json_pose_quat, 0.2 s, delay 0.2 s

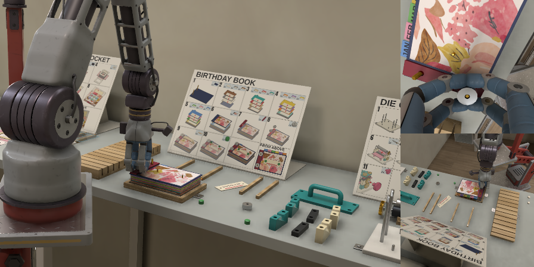R 511 321 46, 0 1 -100, -30 -95 -1, 0, tips 18 -5 131, 18 4 131, -18 5 131, -18 -4 131. Base. Camera 376 -1099 557, 20 94 -27, 98 -19 6
{"arm": {"position": [0.511, 0.321, 0.046], "rotation": [0.003, -0.988, 0.153, -0.002], "gripper": 0.000, "thumb": [0.018, -0.005, 0.131], "index": [0.018, 0.004, 0.131], "middle": [-0.018, 0.005, 0.131], "ring": [-0.018, -0.004, 0.131]}, "base": [0.000, 0.000, 0.000]}

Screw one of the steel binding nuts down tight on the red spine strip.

{"arm": {"position": [0.511, 0.321, 0.048], "rotation": [0.003, -1.000, 0.012, -0.001], "thumb": [0.018, -0.012, 0.130], "index": [0.018, 0.012, 0.131], "middle": [-0.018, 0.012, 0.130], "ring": [-0.018, -0.011, 0.130]}}
